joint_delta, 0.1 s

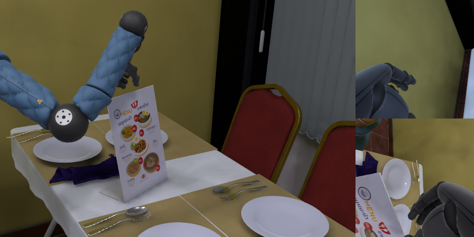R joints -26 58 82 107 101 -108 -93, 277 -605 331, 50 -31 -81, 27 94 -19, 26, tips 17 26 123, 25 67 125, 6 69 125, -15 69 121. L joints 122 -4 -58 67 66 -115 63, 496 -49 576, 0 0 -100, -100 0 0, 96, tips 17 13 122, 29 -106 123, 6 -107 125, -18 -107 121. Torso joints 340. Camera -992 -969 712, 92 16 -35, 18 -98 5

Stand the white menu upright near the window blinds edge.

R449475494498498547458497t501503500i500497500m500499500r500496500 L498501499501500501501500
